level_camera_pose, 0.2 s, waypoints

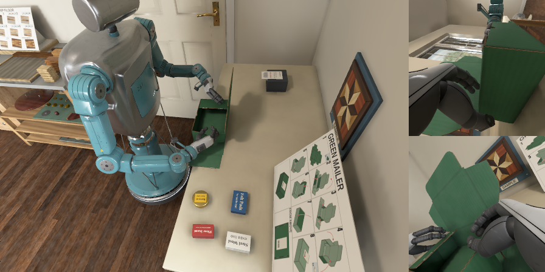R -53 745 707, 17 14 98, 97 -20 -14, 10, tips 17 38 121, 21 62 123, 5 65 124. L 16 747 909, 68 59 -43, 12 50 86, 59, tips 15 -9 124, 22 -83 125, 4 -84 125. Base. Camera 1561, -7 74 66, 100 10 0
R487686427517514598597480486010t500500500i500500500m500500500 L504687477568559457512550586059t500500500i500500500m500500500 B500500500

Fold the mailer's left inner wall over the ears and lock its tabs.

R487687427516514598597481486015t499494502i500502501m499501500 L504687477568559457512550586060i500498500
